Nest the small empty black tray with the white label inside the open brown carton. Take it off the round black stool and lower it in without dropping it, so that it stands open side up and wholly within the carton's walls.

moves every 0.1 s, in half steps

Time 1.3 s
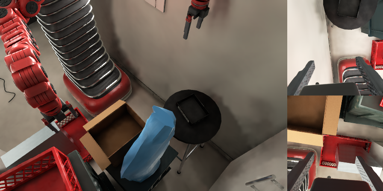C561 R419702329500600500430500429080e394640371 L550672427500600500430500429080e507610448

R499496502 L498498504
R488494501 L504502493498500495500
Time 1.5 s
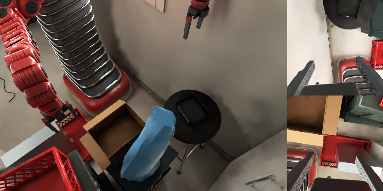C561 R419702329500600500430500429080e394640371 L550672426500600500430500429080e507610448

R470490497e473482491 L512512481497500487500
R444482491e450468489 L521524461494502477500
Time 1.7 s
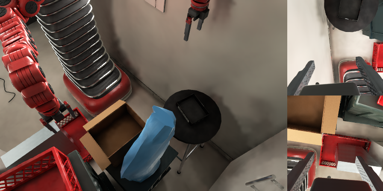C561 R417701329500600500430500429080e392639371 L552673424504600499430503429080e506611447

R420476485e430452488 L530532448492504467462
R410474484502500501500e428448487 L535540437488508461500
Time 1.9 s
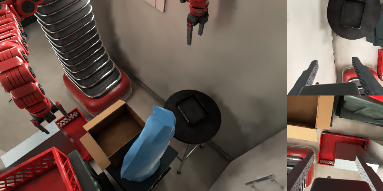C561 R411700328500600500430500429080e386635370 L554675420511599497429506430066e503616445

R406472483 L542542429485510457500
R419474487 L546546429482514460500
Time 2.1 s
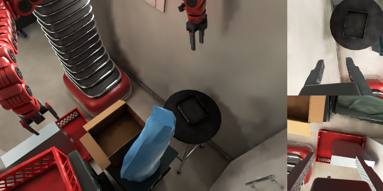C561 R401697325499600501430500429080e380631369 L558680412526596492428513432042e499623442

R436480491 L550544426476518462500
R458488495 L551544433473522469500
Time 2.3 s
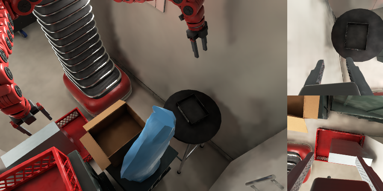C561 R395696324500600501430500429080e376630369 L562685406535592484426517435042e497629442

Re490480493 L550540440467524477500e504554524
L545534449464526487500e524538532
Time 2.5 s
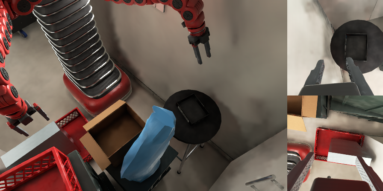C561 R394696324500600501430501429080e374629369 L567688400539588472422515439042e497633443

L543532463462524497500e541522540
L534524472465522503500
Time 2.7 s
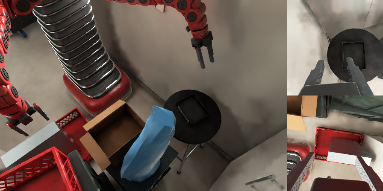C561 R394695324499600501430500429080e374627369 L570691396536585460418509444042e500636446

L528514485469518505500
L516508495478512505500
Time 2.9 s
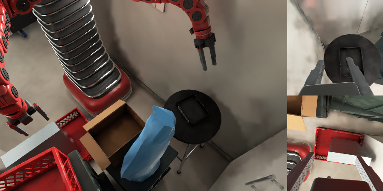C561 R394696324499600501430500429080e374627369 L573693395532581452415503448042e505635450

Le523524520
L501498503495502502500
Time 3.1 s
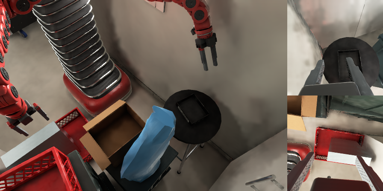C561 R394695324499600501430500429080e374627369 L573693394531580449414501449042e507634451

Le508528506
hold
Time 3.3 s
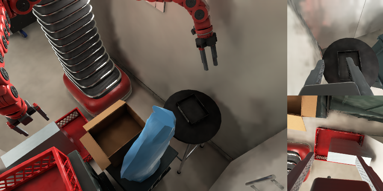C561 R394695324499600501430500429080e374627369 L573693394531580448414500449042e507635452

hold
R498496504
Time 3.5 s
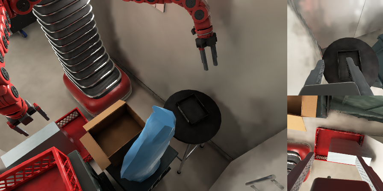C561 R394695324499600501430500429080e374627369 L573693394530580448414500449042e507638452

hold
L498498504
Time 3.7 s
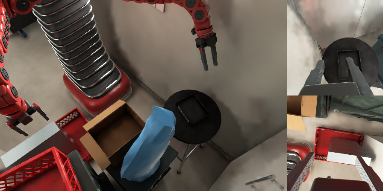C561 R394695324499600501430500429080e374627369 L573693394531580448414500449042e507638452

hold
hold
R502494505
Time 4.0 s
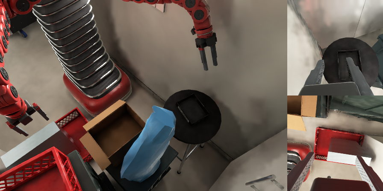C561 R394695324499600501430500429080e374627369 L573693395531580448414500449042e507638452

hold
hold
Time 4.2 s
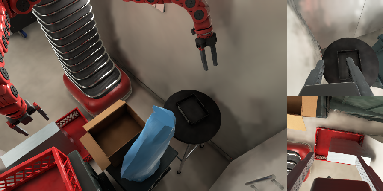C561 R394695324499600501430500429080e374627369 L573693395531580448414500449042e507638452

hold
hold
R498502504 L501502503
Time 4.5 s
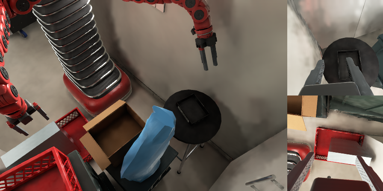C561 R394695324499600501430500429080e374627369 L573693395531580448414500449042e507638452

R500510504e504518495 L501512503e506514501
R501522503e505530494 L501524503e504526500
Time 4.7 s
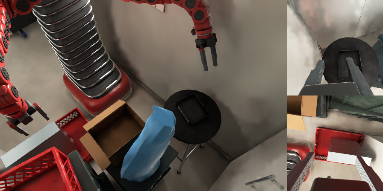C561 R394697324499600501430500429080e374628369 L573695395531580448414500449042e507638452

R501534503 L498536504
R499538502e504534497 L499536502e503536499
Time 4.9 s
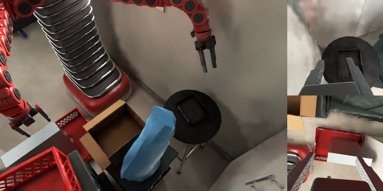C561 R394699324500600501430500429080e374631369 L573697395531580448414500449042e507641452

R498544504 L498544504e503552499
R498528504500502500500e504530497 Le503532499
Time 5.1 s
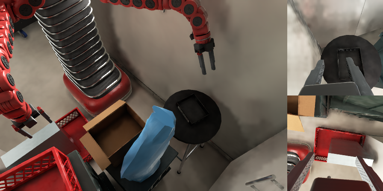C561 R394703324499600501430500429080e374634369 L573701394531580448414500449042e507645452

R499528502e504534495 L501530503e504532497
R499536502e502548496 L499536502e504536497
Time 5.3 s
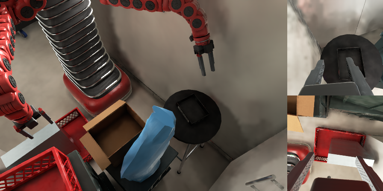C561 R394707324499600501429500429080e374636369 L573705395531580448414500449042e507648452

R499548502e504554497 L499548502e505552498
R501552503e504556497 L499554502e504556500
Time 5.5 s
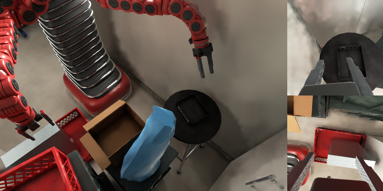C561 R394711324499600501429501430080e374641369 L573709394531580448414500449042e507652452

R501550503e504556497 L499552502e503556499
R501550503e504556497 L500552504e503556499
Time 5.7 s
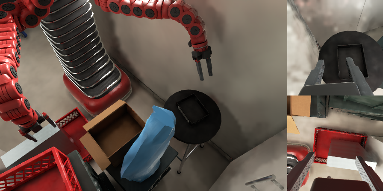C561 R394716324499600501429501430080e374646369 L573714394531580448414500449042e507657452

R501552503e504554500 L498554504e504556500
R500554504e504556497 L499554502e504556500
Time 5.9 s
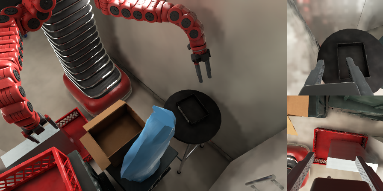C561 R394721324499600501429500430080e374651369 L573719395531580448414500449042e507662452

R500554504e503556499 L499554502e503558499
R501552503e504556497 L501552503e504556500
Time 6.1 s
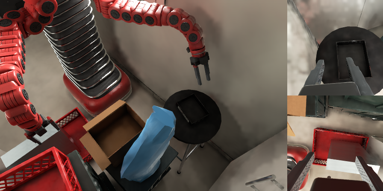C561 R394725324499600501429501429080e374656369 L573723394531580448414500449042e507667452

R499550502e504554497 L500552504e504556500
R499550502e504554497 L500550504e504554500
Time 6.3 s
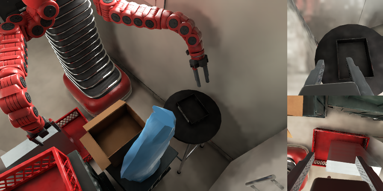C561 R394731324499600501429501430080e374661369 L573729395531580448414500449042e507672452

R499552502e504556497 L499554502e503556499
R501554503e504558497 L499554502e503556499
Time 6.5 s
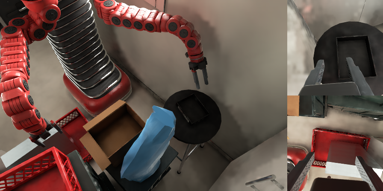C561 R394736324499600501429501430080e374666369 L573734395531580448414500449042e507677452

R501554503e504558497 L499554502e503558499
R501554503e503556499 L501554503e504558500
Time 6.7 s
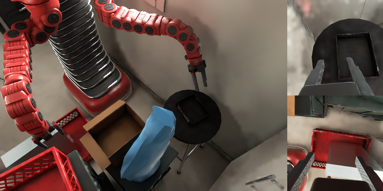C561 R394741324499600501429501429080e374671369 L573739395531580448414500449042e507682452

R499552502e503554499 L499554502e503556499
R499550502e503554499 L499552502e503554499
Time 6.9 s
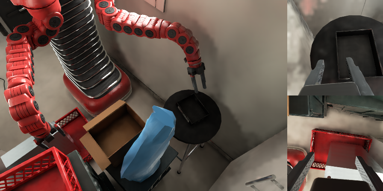C561 R394746324499600501429500430080e374676369 L573744395531580448414500449042e507687452

R499548502e504554497 L499548502e503554499
R501542503e503552499 L498542504e504552500
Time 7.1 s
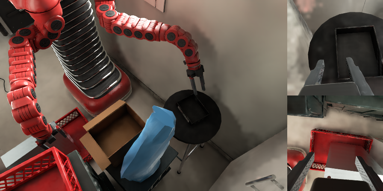C561 R394751324499600501429500430080e374681369 L573749394531580448414500449042e507692452

R501534503e504544497 L500534504e503544499
R501522503e503528499 L501522503e503530499
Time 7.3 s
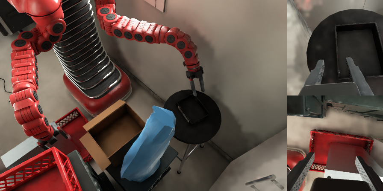C561 R394754324500600501429500429080e374685369 L573752395531580448414500449042e507696452

R498510504e502514496 L499510502
L499504502
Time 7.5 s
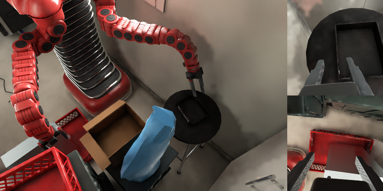C561 R394755324499600501429500430080e374687369 L573753395531580448414500449042e507698452

hold
hold
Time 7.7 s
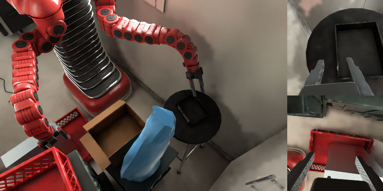C561 R394755324499600501429501430080e374687369 L573753395531580448414500449042e507698452

hold
hold
L505510489500502500500
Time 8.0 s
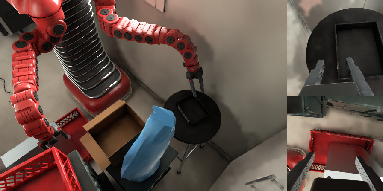C561 R394755324499600501429501430080e374687369 L573753395531580448414500449042e507698452

L510520476500504500500
L513532469
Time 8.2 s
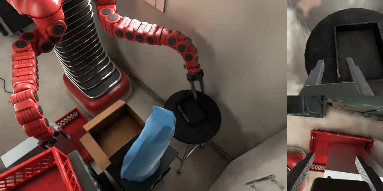C561 R394755324499600501429501429080e374687369 L574755393530580448413500450042e509698451

L512536470500504500500
L509540473
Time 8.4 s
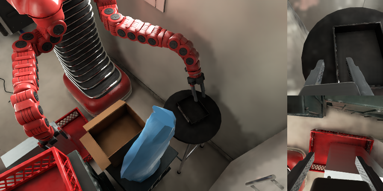C561 R394755324499600501429500430080e374687369 L575759389529580448413500451042e511699450

L511538477498504499500
L510538480
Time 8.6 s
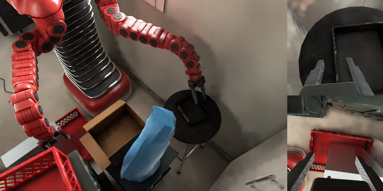C561 R394755324499600501429501430080e374687369 L577762387529580448412501452042e514700449

L507536486
L503524490
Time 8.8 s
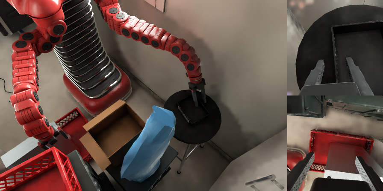C561 R394755324499600501429500430080e374687369 L577766385529580447412501453042e516702449

hold
hold
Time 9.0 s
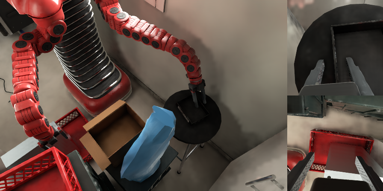C561 R394755324499600501429501430080e374687369 L577766385529580447412500453042e517703449

L496498503499500502460
L498498504500500500460
L498498504500500500460
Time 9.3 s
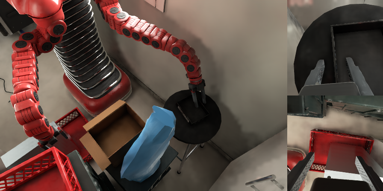C561 R394755324499600501429501430080e374687369 L577766385529580447412500452035e517703449

L499498502500500500465
hold
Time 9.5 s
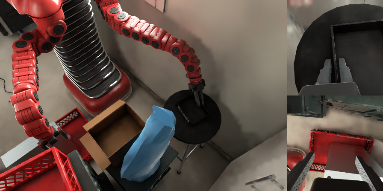C561 R394755324499600501429501430080e374687369 L577767385529580447412500453006e517703449

hold
hold
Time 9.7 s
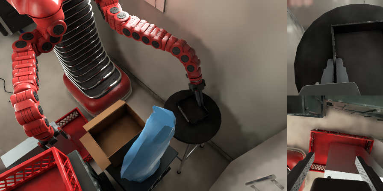C561 R394755324499600501429501430080e374687369 L578767385529580447412500452004e517703449

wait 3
L498496504
hold
hold
L492476503500502500500
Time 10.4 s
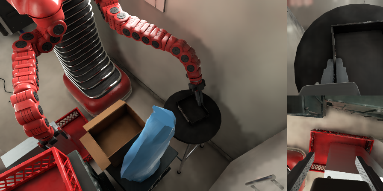C561 R394755324499600501429501430080e374687369 L577766385529580447412500452004e517703449

L485454499500506500500
L464428496502512501500
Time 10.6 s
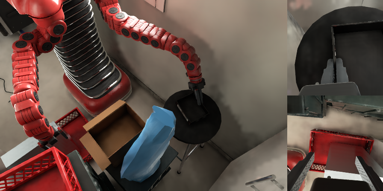C561 R394755324499600501429501430080e374687369 L576762385528580447411500454004e516701448

L445414493504518502500
L422410491503520504500
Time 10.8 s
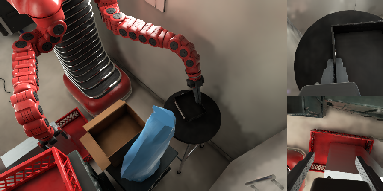C561 R394755324499600501429501430080e374687369 L571755384524581446408501460004e513697448

L409408486504520502500
L396418485503518504500
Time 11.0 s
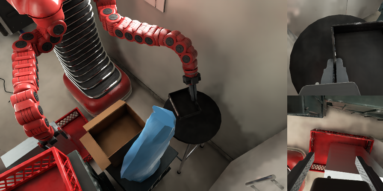C561 R394755324499600501429501430080e374687368 L562747383521581446406501466004e508695447

L391424482504516502500
L389432481
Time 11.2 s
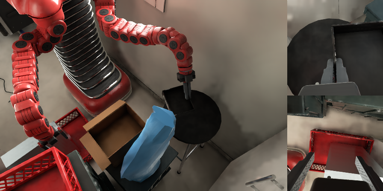C561 R394755324499600502429501429080e374687368 L552741381518582446405501470004e501694446

L385438479503506504500e442508491
L383440476501500503500e454526498
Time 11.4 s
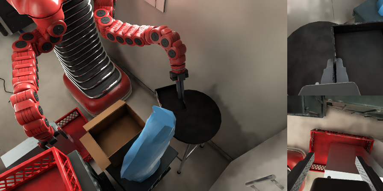C561 R394755324499600502429501430080e374687368 L543735379517583446404501471004e495694445

L384444474499498502500e468532502
L381454470499492502500e471530495
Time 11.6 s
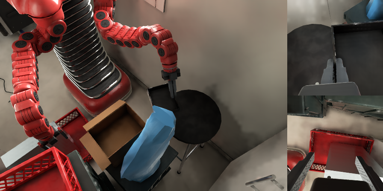C561 R394755324499600502429501430080e374687368 L532731377518583447405502470004e491697445

L380460468498488504500
L379464465498482504500
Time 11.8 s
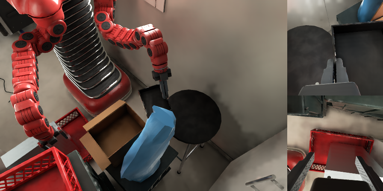C561 R394755324499600501429501430080e374687369 L522727374520583447406501466004e488699445

L379468461496478503500
L382470455496474500500
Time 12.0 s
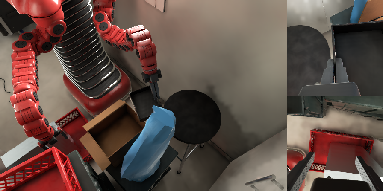C561 R394755324499600501429501430080e374687369 L511725370524582448409501459004e481699442

L385478448496470500500e380494441
L389486441496468500500e354486435
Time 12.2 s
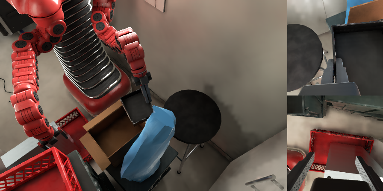C561 R394755324499600501429501429080e374687369 L501724365528582450413500451004e472699437

L391494435496468500500e337474438
L400506431495470497500e339470443
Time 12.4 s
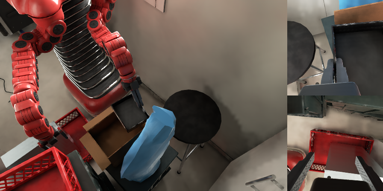C561 R394755324499600501429501430080e374687369 L492724359533581452418499442004e458697431

L409516431495474496500e361472447
L425520434495484496500e401480456
